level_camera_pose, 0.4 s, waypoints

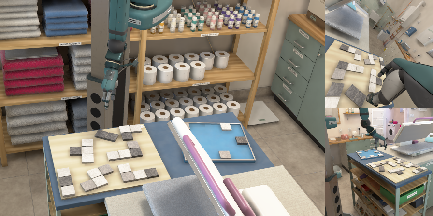R -117 1047 1516, 1 100 0, -26 0 -97, 36, tips 15 11 124, 15 82 125, 6 44 75. Base. Camera 2099, 6 57 82, 100 -10 0
R471762629501600500474500403036t500500500i500500500m500500500 B500500500

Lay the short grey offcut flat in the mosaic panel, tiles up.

R471785629501600500474500403037
